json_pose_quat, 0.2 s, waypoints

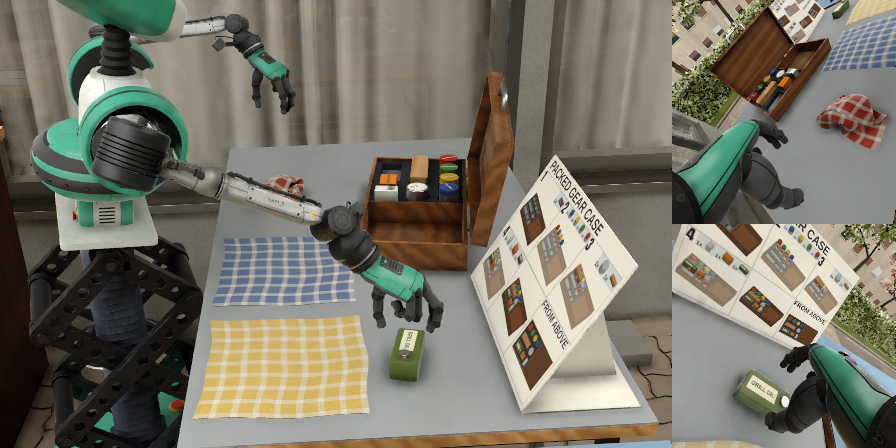R 422 -593 908, 7 -3 -100, 86 -51 7, 68, tips 15 5 124, 24 89 125, 7 89 125, -10 40 66, -22 39 60. L 439 313 1000, -1 -1 -100, -63 77 0, 70, tips 15 -4 124, 24 -89 126, 7 -89 125, -10 -40 66, -22 -39 59. Base. Camera -50 -1663 1702, 28 84 -46, 94 -33 -3
{"right": {"position": [0.422, -0.593, 0.908], "rotation": [0.028, 0.869, 0.493, 0.023], "gripper": 0.068, "thumb": [0.015, 0.005, 0.124], "index": [0.024, 0.089, 0.125], "middle": [0.007, 0.089, 0.125], "ring": [-0.010, 0.040, 0.066], "little": [-0.022, 0.039, 0.060]}, "left": {"position": [0.439, 0.313, 1.000], "rotation": [0.003, 0.336, -0.942, 0.001], "gripper": 0.070, "thumb": [0.015, -0.004, 0.124], "index": [0.024, -0.089, 0.126], "middle": [0.007, -0.089, 0.125], "ring": [-0.010, -0.040, 0.066], "little": [-0.022, -0.039, 0.059]}, "base": [0.000, 0.000, 0.000]}

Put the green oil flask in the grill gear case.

{"right": {"position": [0.422, -0.594, 0.897], "rotation": [0.030, 0.870, 0.492, 0.023], "index": [0.024, 0.088, 0.125], "middle": [0.007, 0.088, 0.125], "ring": [-0.010, 0.040, 0.065], "little": [-0.021, 0.039, 0.059]}, "left": {"rotation": [0.003, 0.339, -0.941, 0.001], "index": [0.024, -0.090, 0.126], "little": [-0.021, -0.039, 0.059]}, "base": [0.000, 0.000, 0.001]}
